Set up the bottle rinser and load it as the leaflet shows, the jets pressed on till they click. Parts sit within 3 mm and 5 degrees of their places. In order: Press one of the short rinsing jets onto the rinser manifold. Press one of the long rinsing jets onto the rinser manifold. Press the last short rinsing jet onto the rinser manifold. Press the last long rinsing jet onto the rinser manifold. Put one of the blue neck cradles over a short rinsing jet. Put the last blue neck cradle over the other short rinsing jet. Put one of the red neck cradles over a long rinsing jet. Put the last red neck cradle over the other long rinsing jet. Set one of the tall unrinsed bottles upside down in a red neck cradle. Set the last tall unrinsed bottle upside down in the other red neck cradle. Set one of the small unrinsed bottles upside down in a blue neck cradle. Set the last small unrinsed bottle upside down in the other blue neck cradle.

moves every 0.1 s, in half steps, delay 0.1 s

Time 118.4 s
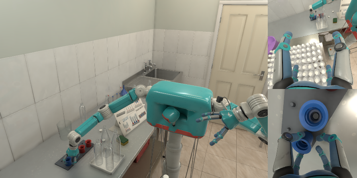C523 R390750506478598500566515427044t500465623i522500619m500522619r463500623e448678558 L581617418431567527504466594126t500573623i573500623m500427623r427500623e662631430

R501454503t500505500i507500503m500507503r509500499
R501438503t500504500i508500503m500508503r507500499
R499416502t500504499i507500501m500507501r506500499
R499398502t500503499i506500501m500506501r505500499
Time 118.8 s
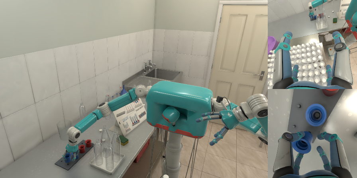C523 R390739506478598500566515427050t500464623i528500622m500528622r462500623e446675562 L581617418431567527504466594126t500573623i573500623m500427623r427500623e662631430

R502390501
R502388501i501500500m500501500r506500499
R499390502t500507499i495500499m500495499r511500498
R499390502t500511498i490500497m500490497r516500496
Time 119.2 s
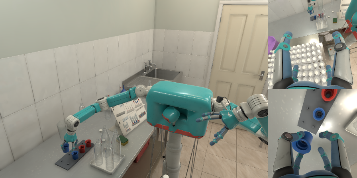C523 R390717506478598500566515427055t500464623i532500622m500532622r462500623e442666566 L581617418431567527504466594126t500573623i573500623m500427623r427500623e662631430

R501390503t500512497i490500497m500490497r517500495
R501388503t500508498i496500499m500496499r514500497
R502390501t500506499i503500501m500503501r510500498
R500392500t500504499i507500502m500507502r508500498
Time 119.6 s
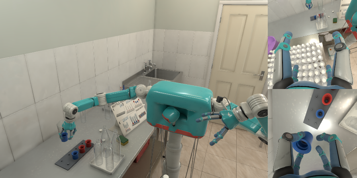C523 R390694506478597501566515426045t500465623i523500620m500523620r463500623e439656567 L581617418431567527504466594126t500573623i573500623m500427623r427500623e662631430

R499408502t500503500i507500502m500507502r507500499
R499430502i506500501m500506501r506500499
R501460503t500503500i505500501m500505501r505500499
R501486503t500503500r504500500
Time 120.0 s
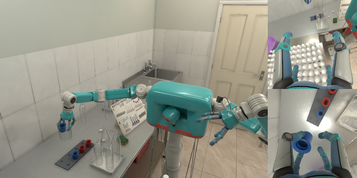C523 R390676506478597501566515426053t500464623i531500622m500531622r462500623e438647564 L581617418431567527504466594126t500573623i573500623m500427623r427500623e662631430

Rt500504499i501500500m500501500r506500499
Rt500507498i496500499m500496499r510500498
Ri495500499m500495499r511500498
Ri495500499m500495499r512500498 B497500500
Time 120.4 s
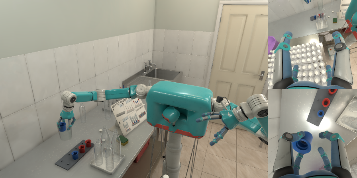C523 R390676506478598501566515426054t500464623i532500622m500532622r462500623e438647564 L581617418431567527504466594126t500573623i573500623m500427623r427500623e662631430

Rt500505499i498500500m500498500r510500498 B491500500
R503496503t500504499i502500500m500502500r508500498 B484500500
Rt500503500i504500501m500504501r506500499 B478500500
Rt500502500i504500501m500504501r505500499 B472500500
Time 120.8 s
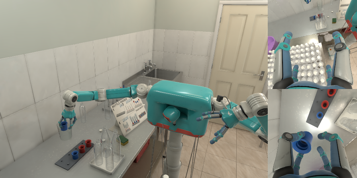C523 R391676509478598501566516426050t500464623i528500622m500528622r462500623e439647568 L582617421431567527504465594126t500573623i573500623m500427623r427500623e664631434

Rt500503500r506500499 B465500499
Rt500506499i499500500m500499500r508500499 B459500499
Ri497500499m500497499r509500498 B454500499
B449500499
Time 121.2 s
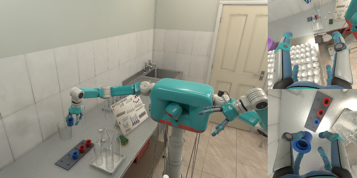C523 R399676524478598501566516426054t500464623i531500622m500531622r462500623e446647581 L590617436431567527504465594126t500573623i573500623m500427623r427500623e671631447

Rt500505499i499500500m500499500r508500499 B444500499
Rt500504499i502500501m500502501r506500499 B440500499
Rt500503499i503500501m500503501r505500499 B436500499
Ri503500500m500503500r505500499 B432500499
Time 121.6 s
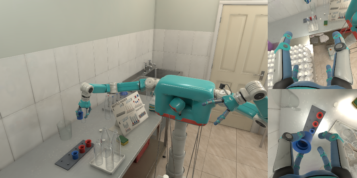C523 R410676546478598501566516426053t500464623i530500622m500530622r462500624e456647601 L601617458431567527504465594126t500573623i573500623m500427623r427500623e681631467

Rt500502500i503500500m500503500r504500499 B430500499
Rt500505499i498500499m500498499r508500498 B428500499
Rt500509498i492500498m500492498r514500497 B427500499
Rt500513497i487500496m500487496r519500495 B426500499
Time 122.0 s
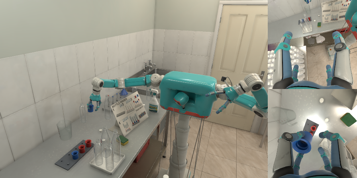C523 R424676574478598501566515426054t500464623i531500622m500531622r462500623e470647628 L615617485431567527504466594126t500573623i573500623m500427623r427500623e694631494

Rt500512497i490500497m500490497r518500495 B426500499
Rt500509498i498500500m500498500r514500497 B426500499
Rt500506499i505500502m500505502r510500498 B428500499
Rt500504499i508500502m500508502r508500498 B428500499
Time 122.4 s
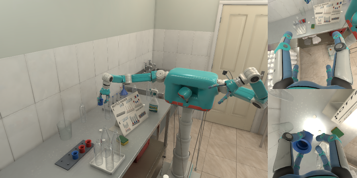C523 R438676603478598501566515426044t500465623i522500620m500522620r463500623e484647657 L629617514431567528504466594126t500573623i573500623m500427623r427500623e708631522

Rt500503500i508500502m500508502r507500499 B432500499
Rt500503500i506500502m500506502r506500499 B434500499
Rt500503499i505500501m500505501r505500499 B437500499
Rt500503499r504500499 B441500499
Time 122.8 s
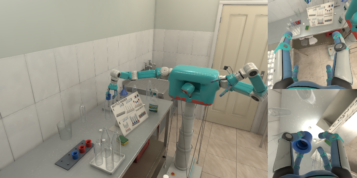C523 R450676626478598501565515426053t500463624i530500622m500530622r463500623e498647683 L640617536431567528504466594126t500573623i573500623m500427623r427500623e722631548

B445500499
Rt500507499i496500499m500496499r510500498 B450500499
Rt500510498i490500498m500490498r515500497 B456500499
Rt500513497i486500496m500486496r520500495 B461501499
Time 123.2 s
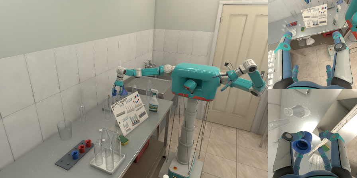C523 R462676650478597501565515426053t500464623i531500622m500531622r462500623e509647705 L652617560431567528504466594126t500573623i573500623m500427623r427500623e733631569

Rt500511498i492500498m500492498r517500496 B467500499
Rt500507498i501500500m500501500r512500497 B473500501
Rt500505499i507500502m500507502r509500498 B480500501
Rt500504499i508500502m500508502r507500498 B486500501
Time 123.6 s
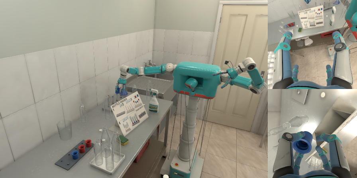C523 R468676662478597501565515426045t500464623i523500620m500523620r463500623e515647718 L658617572431567528505466594126t500573623i573500623m500427623r427500623e739631582

Rt500504499i507500502m500507502r506500499 B493500501
Rt500503499i505500501m500506501r505500499
Rt500502500i504500501r504500500
Rt500504499i501500500m500501500r507500499
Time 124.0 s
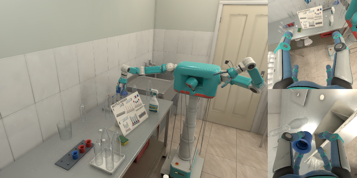C523 R469676664478598501565515426053t500464623i530500622m500530622r462500623e517647722 L659617574431567528505466594126t500573623i573500623m500427623r427500623e740631585

Rt500508499i494500499m500494499r512500498
Rt500512497i489500497m500488497r518500495
Rt500512497i490500497
Rt500508498i497500499m500497499r513500497
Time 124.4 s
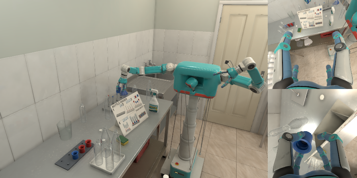C523 R469676664478598501565515426046t500465623i525500621m500525621r463500623e517647722 L659617574431567528505466594126t500573623i573500623m500427623r427500623e740631585

Rt500506499i504500501m500504501r510500498
Rt500504499i507500502m500507502r508499498
Rt500503500i508500502m500508502r506499499 B500500500
R496502514i506500502m500506502r505499499
